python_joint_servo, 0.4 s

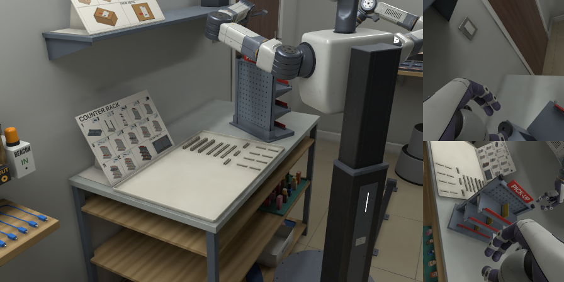R joints 113 83 -89 116 123 -75 -48, 426 -302 411, 20 -2 -98, 17 99 1, 13, tips 15 32 124, 23 61 125, 6 61 125, -10 40 66, -22 39 59. L joints 108 25 -96 74 79 -68 46, 695 90 407, 1 0 -100, -99 14 -1, 33, tips 15 -23 125, 24 -70 125, 6 -70 126, -10 -41 66, -22 -39 59. Torso joints 769. Base. Camera -1132 999 791, 85 -34 -40, -38 -92 -2
right.servo_j([1.966, 1.445, -1.562, 2.018, 2.138, -1.313, -0.844])
right.gripper.move(0.013)
right.move_thumb(0.015, 0.032, 0.124)
right.move_index(0.023, 0.061, 0.125)
right.move_middle(0.006, 0.061, 0.125)
right.move_ring(-0.010, 0.040, 0.066)
right.move_little(-0.022, 0.039, 0.059)
left.servo_j([1.880, 0.432, -1.675, 1.300, 1.384, -1.191, 0.796])
left.gripper.move(0.033)
left.move_thumb(0.015, -0.023, 0.125)
left.move_index(0.024, -0.070, 0.125)
left.move_middle(0.006, -0.070, 0.126)
left.move_ring(-0.010, -0.041, 0.066)
left.move_little(-0.022, -0.039, 0.059)
torso.move(0.769)
base.move(0.000, 0.000, 0.000)

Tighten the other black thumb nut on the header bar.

right.servo_j([1.967, 1.445, -1.561, 2.019, 2.138, -1.313, -0.842])
right.move_thumb(0.015, 0.033, 0.124)
right.move_middle(0.007, 0.061, 0.125)
right.move_ring(-0.010, 0.040, 0.065)
right.move_little(-0.021, 0.038, 0.059)
left.servo_j([1.929, 0.329, -1.664, 1.182, 1.437, -1.232, 0.766])
left.gripper.move(0.032)
left.move_little(-0.021, -0.039, 0.059)
